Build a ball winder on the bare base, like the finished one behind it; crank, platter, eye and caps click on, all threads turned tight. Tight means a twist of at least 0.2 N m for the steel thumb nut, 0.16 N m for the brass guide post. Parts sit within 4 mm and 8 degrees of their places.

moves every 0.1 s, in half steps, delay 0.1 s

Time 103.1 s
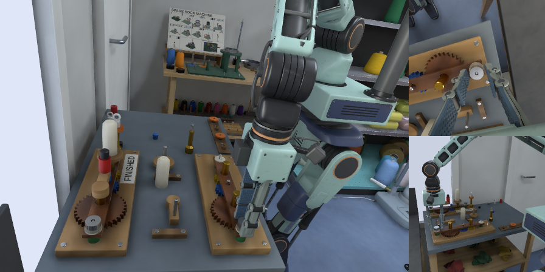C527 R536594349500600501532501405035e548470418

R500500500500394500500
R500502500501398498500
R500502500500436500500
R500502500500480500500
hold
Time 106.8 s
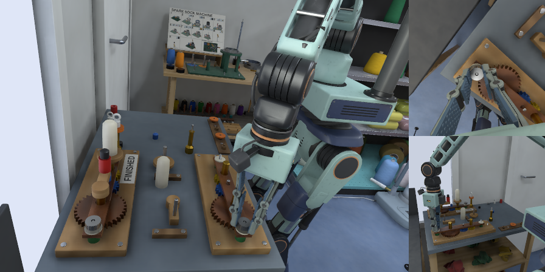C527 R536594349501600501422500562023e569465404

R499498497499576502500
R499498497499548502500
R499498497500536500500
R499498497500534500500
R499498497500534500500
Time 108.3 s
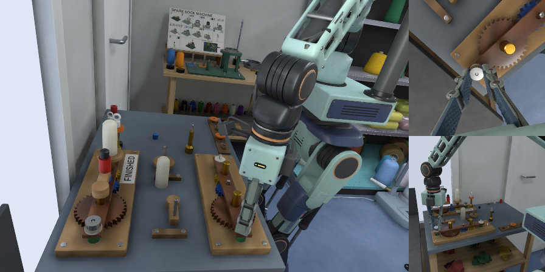C527 R536594349501600500544499590023e581466398

R500498500500544500500
R500498500500544500500e520506489
R500498500500546500500
R502498501500546500500
R502498501500544500500
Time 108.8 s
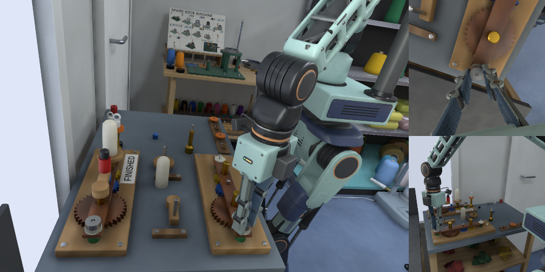C527 R536594349500600500578500563023e585468395

R502498501500544500500
R502498501500544500500
R500500500500500500500
hold
hold
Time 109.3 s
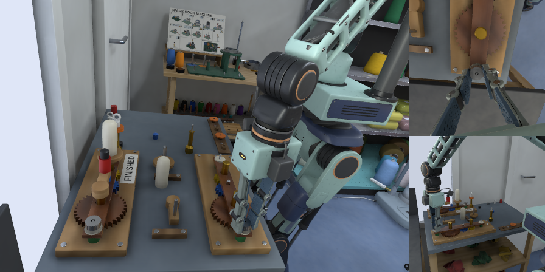C527 R536594349500600500587500549024e586468395

hold
hold
R499500502500502500500
R501500503500512500500
R501500503500522500500
R502500501500518500500
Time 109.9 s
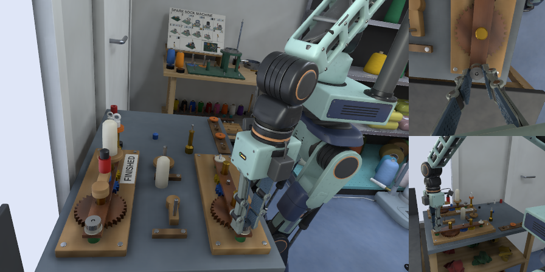C527 R536594349500600500590500544024e587468395

hold
hold
R500500500500502500512
hold
hold
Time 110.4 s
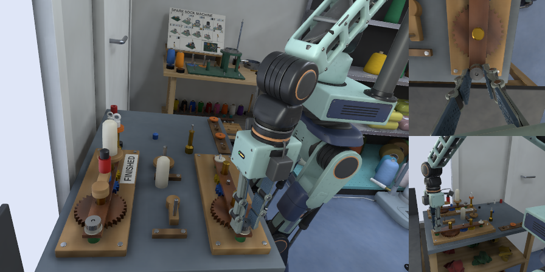C527 R536594349500600500591500541035e587469394

hold
hold
hold
R497472505
R489446512503496499500
R470438533503488499500
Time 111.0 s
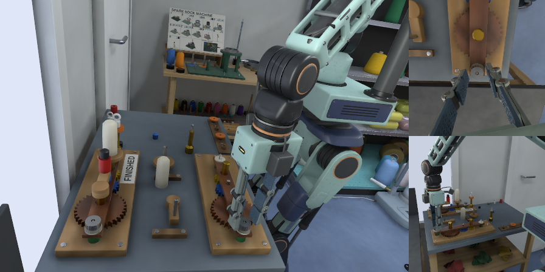C527 R535588350500600500591500542036e588465396

R448448555500480500500
R435464569500476500500
R432478574500474500500
R430490575500474500500
R430494575501474498500
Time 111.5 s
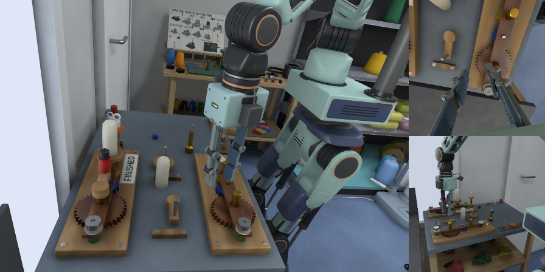C527 R518579368500600500579500561036e577456407

R430498578501474498500
R430500578500474500500
R430500578502474501500
R430500575502474501503
R430500575500472500500
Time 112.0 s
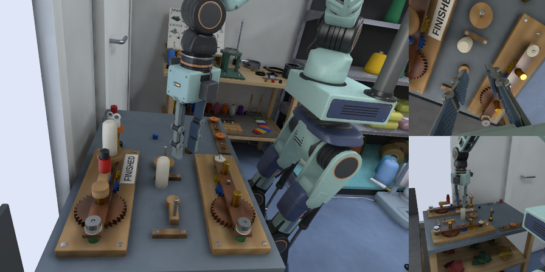C527 R499579390501600501562499579037e563455417

R431500576500474500500e453508533
R429500579500474500500e455510534
R432502574500474500500
R431502576500474500500
R431504576499474502500
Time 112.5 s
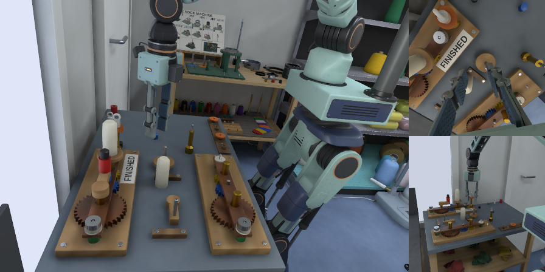C527 R480579411502600500540499592039e549459427

R429504577501472503500
R430506575502474501500
R432510574500474500500
R430514578500474500500
R432516574499474502500
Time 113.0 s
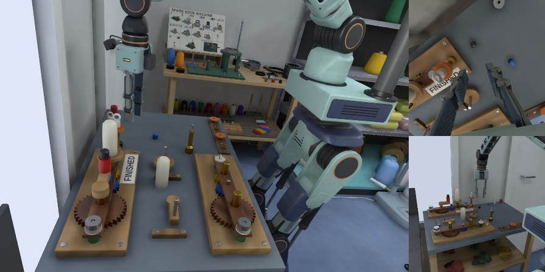C527 R461582432502600500515499599039e535467440

R432520574499474502500
R435528573500476500500
R436538572502476501500
R445552561501478503500
R456558549499484502500
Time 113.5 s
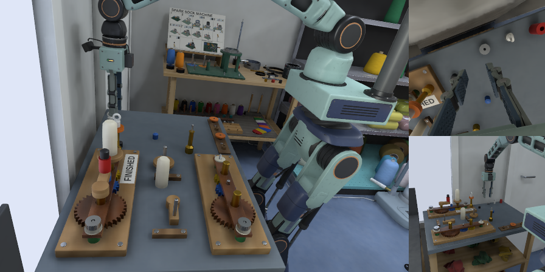C527 R444591451501600501491500600039e523485453

R472556528499490502500
R487546511
R497526501
R500508500
hold
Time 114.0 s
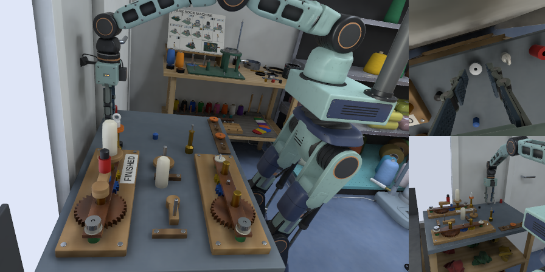C527 R440601455501600500486500599039e520495457

hold
R498510499
R498522496
R499526497
R498520499
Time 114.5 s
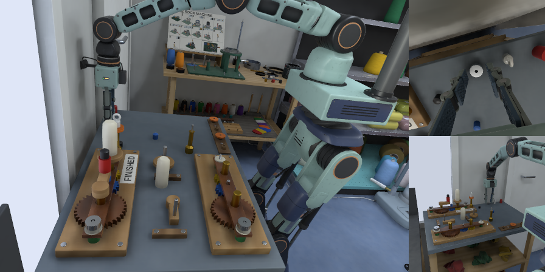C527 R440605454501600500487500599039e519498457

R499510502
hold
hold
R501500498500500500474
hold
